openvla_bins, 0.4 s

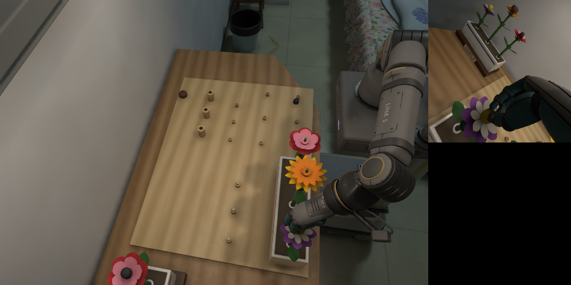R 184 178 637, 6 53 84, -99 10 1, 1, tips 13 32 104, 20 48 105, 5 45 103. Base. Camera 878, -7 -53 -85

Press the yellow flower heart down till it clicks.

128 129 130 128 128 128 0 128 133 126 128 126 127 128 126 127 128 128 128
